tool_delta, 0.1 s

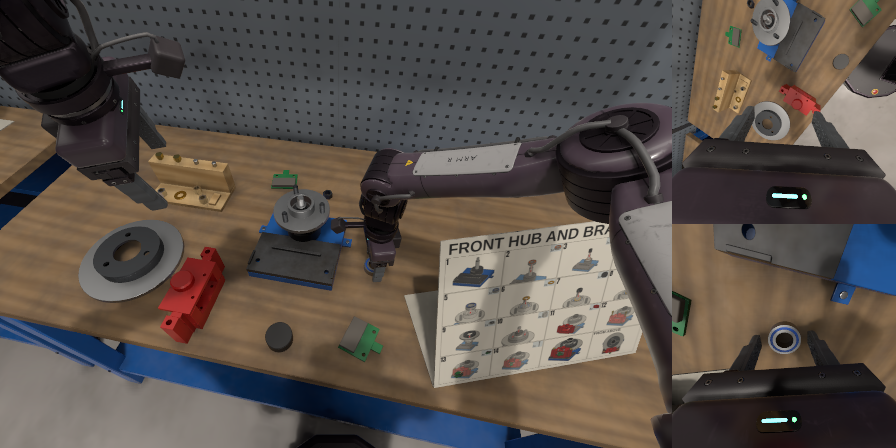R 91 633 400, 0 100 0, -10 0 99, 67. L -232 267 309, 0 96 29, 22 29 -93, 84. Base. Head 0 50. Camera 654, 0 77 63, 100 0 0

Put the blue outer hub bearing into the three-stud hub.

R500500500500500500460 L500500500 B500500500
